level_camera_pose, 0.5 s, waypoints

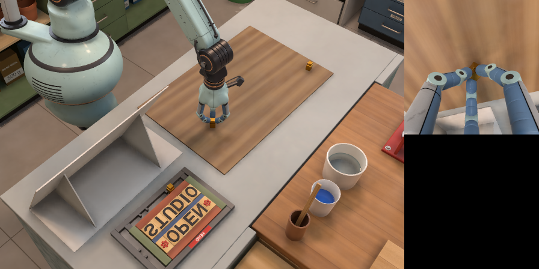R 41 1073 907, 0 100 0, -2 0 -100, 11, tips 0 -8 146, 14 8 147, -14 8 147. Base. Camera 1116, 1 79 62, 100 -1 0
R510768477500600500498500400011t500500500i500500500m500500500 B500500500

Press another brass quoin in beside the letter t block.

R510768477500600500498500400000t500505498i487492496m514494496
